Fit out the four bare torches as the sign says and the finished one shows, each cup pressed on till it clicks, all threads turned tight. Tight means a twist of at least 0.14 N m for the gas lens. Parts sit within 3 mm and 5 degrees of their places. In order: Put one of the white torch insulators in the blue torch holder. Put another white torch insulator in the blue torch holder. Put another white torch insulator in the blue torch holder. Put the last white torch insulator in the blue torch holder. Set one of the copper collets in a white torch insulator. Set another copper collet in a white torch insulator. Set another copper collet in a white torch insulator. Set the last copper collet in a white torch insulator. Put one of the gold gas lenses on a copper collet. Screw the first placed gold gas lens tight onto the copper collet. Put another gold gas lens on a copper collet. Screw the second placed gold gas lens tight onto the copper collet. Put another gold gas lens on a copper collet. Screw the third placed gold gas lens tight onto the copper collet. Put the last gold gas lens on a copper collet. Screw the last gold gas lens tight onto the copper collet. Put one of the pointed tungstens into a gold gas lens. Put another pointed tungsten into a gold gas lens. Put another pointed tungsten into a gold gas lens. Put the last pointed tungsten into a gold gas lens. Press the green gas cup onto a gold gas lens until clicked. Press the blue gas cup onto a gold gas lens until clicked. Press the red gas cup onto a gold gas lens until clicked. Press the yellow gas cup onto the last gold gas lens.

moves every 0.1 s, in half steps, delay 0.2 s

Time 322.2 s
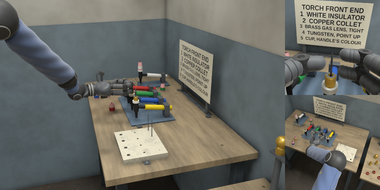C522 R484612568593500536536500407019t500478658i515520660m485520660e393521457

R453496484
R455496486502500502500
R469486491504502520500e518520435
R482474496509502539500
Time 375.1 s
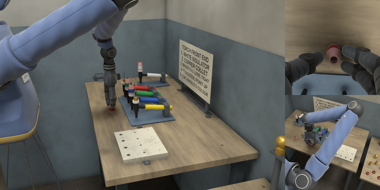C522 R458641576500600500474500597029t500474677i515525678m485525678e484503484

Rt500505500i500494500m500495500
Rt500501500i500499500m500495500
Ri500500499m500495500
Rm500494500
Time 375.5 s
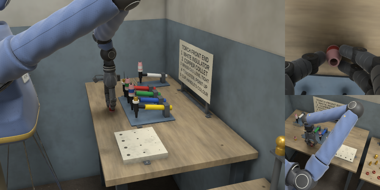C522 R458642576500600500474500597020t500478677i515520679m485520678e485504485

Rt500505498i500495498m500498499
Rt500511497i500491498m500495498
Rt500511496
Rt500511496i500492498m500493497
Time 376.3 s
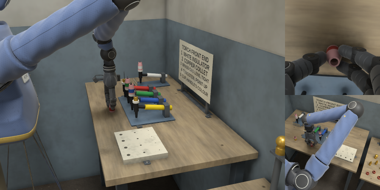C522 R458642576500600500474500597016t500479676i515519678m485517678e485504485

R498462502t500512496e485476487
R501434508e475460482
R504412518i500490496e469452483
R509400535i500489496m500491497e466450493
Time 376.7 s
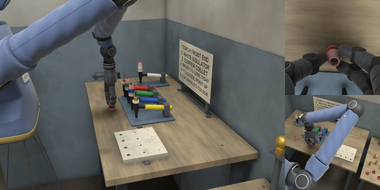C522 R459634577500600500474500597016t500480676i515519678m485517678e482499483

R516402548t500514494i500488495m500490496e467452507
R521406558e470456524
R524412566e473460534
R528418575m500490496e474466544
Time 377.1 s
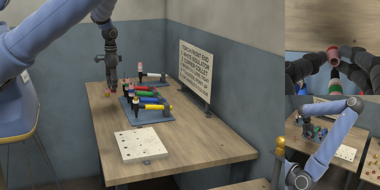C522 R462616584500600500474500597016t500480676i515519678m485517678e476490483

R529426579e475470554
R529434581e477476560
R527446579e481482563
R523468562
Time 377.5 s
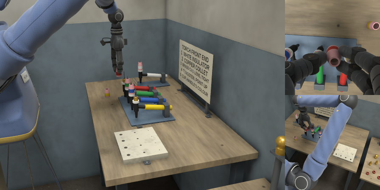C522 R469598602500600500474500597015t500480676i515519678m485517678e468480496

R515486541
R506498521
hold
R498498502
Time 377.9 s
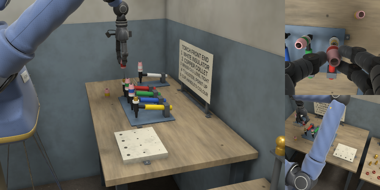C522 R473594611500600500474500597015t500480676i515519678m485517678e467479504

hold
R498500502t500517493i500484494m500487495
R498516502502500502500t500527487i500476490m500479491
R498534502504500504500t500532483i500472487m500475488
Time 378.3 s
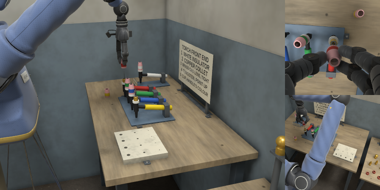C522 R473594611500600500474500597015t500480676i515519678m485517678e467479504

R498550500504500504500t500533483m500475488
R498556500i500472487e526532504
R496548502
R496536502
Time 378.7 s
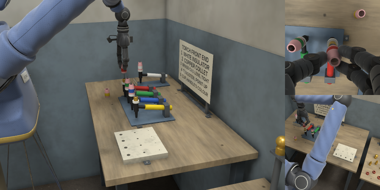C522 R473602611498600502474498597013t500481676i515518678m485516677e471485503

R496526502
R498520500
R498516500
R498516502
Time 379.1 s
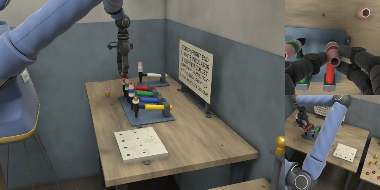C522 R473611611498600502474498597013t500481676i515518678m485516677e475489505

R498514502
R498512502
R496512502
R496516502
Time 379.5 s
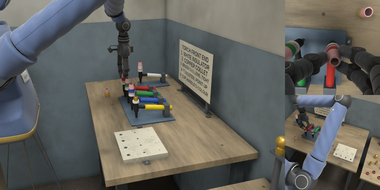C522 R473614611498600502474497597013t500481676i515518678m485516677e476491505

R496522502
R496526502
R498526502
hold
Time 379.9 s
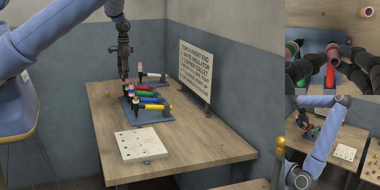C522 R473615611498600502474497597013t500481676i515518678m485515677e477492505

R496524502
hold
R496522502
R496516502e501504506
R496508502
R496502502
